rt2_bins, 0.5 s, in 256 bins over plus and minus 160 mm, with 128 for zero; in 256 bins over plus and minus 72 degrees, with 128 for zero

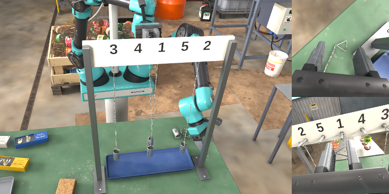R 719 41 546, 98 -5 17, -5 -100 -2, 26. L 794 301 51, 47 35 -81, 59 -81 -1, 60. Camera 1525 -183 910, -78 21 -60, 23 97 4

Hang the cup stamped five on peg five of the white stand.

0 166 177 129 126 132 128 201 128 128 128 128 128 128 93
